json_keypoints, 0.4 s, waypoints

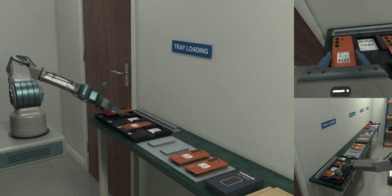R 614 249 51, 82 -3 -57, -4 -100 0, 77. Base. Camera -320 -1430 618, 55 80 -25, 83 -56 0
{"arm": {"points": [515.1, 252.9, 119.2, 615.7, 297.6, 51.0, 611.8, 200.2, 51.2]}, "base": [0.0, 0.0, 0.000]}

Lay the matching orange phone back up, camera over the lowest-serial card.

{"arm": {"points": [515.2, 252.9, 115.2, 614.7, 294.2, 46.0, 611.4, 204.8, 45.7]}, "base": [-0.2, 0.0, -0.001]}
